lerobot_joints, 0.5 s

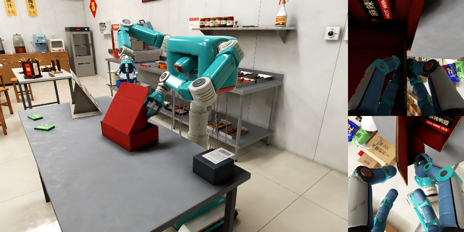R joints 104 70 -112 127 62 -4 -54, 428 -92 297, 31 77 -55, -92 39 2, 39, tips 0 -27 123, 26 0 123, 0 26 123, -27 0 123. L joints 59 34 -76 123 20 -106 61, 435 126 152, 69 15 -71, -65 56 -52, 1, tips 0 7 123, 8 0 122, 0 -8 124, -7 0 123. Torso joints 510. Base. Camera 913 1084 547, -52 -78 -35, -83 56 -1
{"right_j1.pos": 103.9, "right_j2.pos": 69.7, "right_j3.pos": -111.8, "right_j4.pos": 126.8, "right_j5.pos": 62.4, "right_j6.pos": -4.4, "right_j7.pos": -53.9, "right_grip.pos": 31, "right_thumb_x.pos": 0.0, "right_thumb_y.pos": -26.5, "right_thumb_z.pos": 123.0, "right_index_x.pos": 26.1, "right_index_y.pos": 0.0, "right_index_z.pos": 122.8, "right_middle_x.pos": 0.0, "right_middle_y.pos": 26.3, "right_middle_z.pos": 123.4, "right_ring_x.pos": -26.7, "right_ring_y.pos": 0.0, "right_ring_z.pos": 123.4, "left_j1.pos": 58.9, "left_j2.pos": 33.7, "left_j3.pos": -76.3, "left_j4.pos": 123.3, "left_j5.pos": 19.7, "left_j6.pos": -105.7, "left_j7.pos": 60.7, "left_grip.pos": 1, "left_thumb_x.pos": 0.0, "left_thumb_y.pos": 7.1, "left_thumb_z.pos": 123.0, "left_index_x.pos": 8.1, "left_index_y.pos": 0.0, "left_index_z.pos": 122.4, "left_middle_x.pos": 0.0, "left_middle_y.pos": -7.7, "left_middle_z.pos": 123.7, "left_ring_x.pos": -7.1, "left_ring_y.pos": 0.0, "left_ring_z.pos": 123.5, "t1.pos": 510.4, "forward.pos": 0.0, "left.pos": 0.0, "turn_left.pos": 0.0}

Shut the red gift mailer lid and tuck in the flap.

{"right_j1.pos": 98.5, "right_j2.pos": 60.4, "right_j3.pos": -106.7, "right_j4.pos": 120.3, "right_j5.pos": 59.5, "right_j6.pos": -6.4, "right_j7.pos": -54.0, "right_grip.pos": 23, "right_thumb_x.pos": 0.0, "right_thumb_y.pos": -21.5, "right_thumb_z.pos": 123.0, "right_index_x.pos": 22.1, "right_index_y.pos": 0.0, "right_index_z.pos": 122.8, "right_middle_x.pos": 0.0, "right_middle_y.pos": 20.3, "right_middle_z.pos": 123.4, "right_ring_x.pos": -20.7, "right_ring_y.pos": 0.0, "right_ring_z.pos": 123.4, "left_j1.pos": 58.9, "left_j2.pos": 33.7, "left_j3.pos": -76.3, "left_j4.pos": 123.2, "left_j5.pos": 19.7, "left_j6.pos": -105.6, "left_j7.pos": 60.7, "left_grip.pos": 0, "left_thumb_x.pos": -1.0, "left_thumb_y.pos": -8.9, "left_thumb_z.pos": 113.0, "left_index_x.pos": -8.9, "left_index_y.pos": 0.0, "left_index_z.pos": 111.4, "left_middle_x.pos": -4.0, "left_middle_y.pos": 16.3, "left_middle_z.pos": 107.7, "left_ring_x.pos": 16.7, "left_ring_y.pos": 0.0, "left_ring_z.pos": 107.4, "t1.pos": 510.3, "forward.pos": 0.0, "left.pos": 0.0, "turn_left.pos": 0.0}
